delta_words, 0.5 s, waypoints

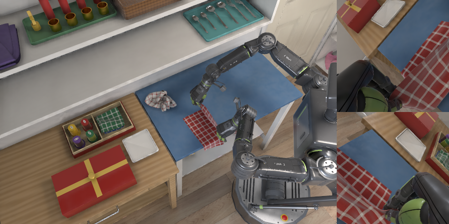R 128 1299 885, 7 100 4, -81 8 -58, 0, tips 13 42 125, 22 51 126, 4 50 125, -13 47 122, -27 49 109. L 241 1300 689, 9 100 2, 97 -9 20, 0, tips 15 -39 125, 21 -52 126, 4 -47 125, -13 -47 122, -27 -49 109. Base. Camera 2206, -3 84 54, 100 4 0

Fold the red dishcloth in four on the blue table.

R left 38 down 28 near 22 tipaway 3 tipright 3t502513496i499492497m501496498l500500500 L left 37 down 29 near 22 tipaway 1 tipright 4t501486495i499510496m500504498r500500500l499499500 B500500500
